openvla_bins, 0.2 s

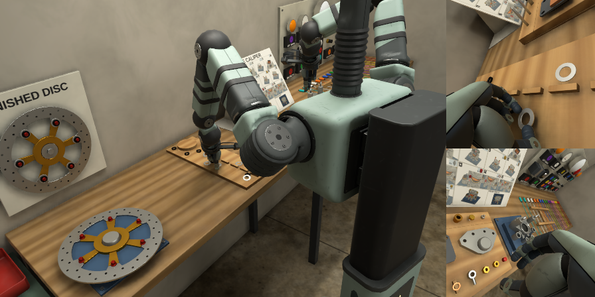R 315 -235 1275, 7 87 48, 31 -48 82, 23, tips 13 21 104, 20 58 105, 5 57 105, -9 34 55. L -22 63 1213, 8 88 48, 7 47 -88, 11, tips 14 -23 90, 15 -57 91, 5 -37 59, -8 -34 52. Base. Camera 1511, -8 -87 -49

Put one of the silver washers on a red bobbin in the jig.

128 128 128 128 128 128 74 128 128 128 128 128 128 128 128 128 128 128 128 122 117 115 127 122 124 24 127 129 129 127 127 129 128 128 127 128 128 127 128 128 128
